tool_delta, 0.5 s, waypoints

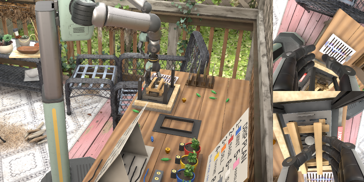R 116 995 1978, 0 100 0, -96 0 27, 11, tips 0 -15 144, 23 15 146, 0 14 146, -23 14 147. L 78 920 2296, 1 100 -1, 98 -1 19, 15, tips 0 17 145, 23 -16 147, 0 -16 147, -23 -16 147. Base. Camera 1113, 1 47 88, 100 -2 0

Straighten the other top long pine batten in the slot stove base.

R504497502500500496489t500509497i500495498m500495498r500494498 L500500500500500500501t500501500i500499500m500500500r500499500 B500500500
